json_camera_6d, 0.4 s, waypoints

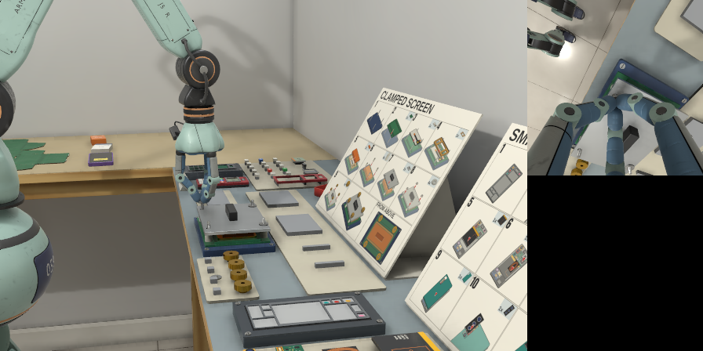R -124 39 1287, 1 97 24, 98 -5 17, 3, tips 0 -7 146, 9 5 147, -10 6 146. Base. Camera 410, -1 -97 -24
{"arm": {"position": [-0.124, 0.039, 1.287], "rotation": [-0.176, -0.235, 0.956, 0.984, -0.049, 0.169], "gripper": 0.003, "thumb": [0.000, -0.007, 0.146], "index": [0.009, 0.005, 0.147], "middle": [-0.010, 0.006, 0.146]}, "base": [0.000, 0.000, 0.000]}

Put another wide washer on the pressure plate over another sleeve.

{"arm": {"position": [-0.124, 0.044, 1.288], "rotation": [-0.175, -0.235, 0.956, 0.984, -0.048, 0.169], "gripper": 0.000, "thumb": [0.000, -0.002, 0.143], "index": [0.001, 0.001, 0.143], "middle": [-0.003, 0.002, 0.142]}, "base": [0.000, 0.000, 0.000]}
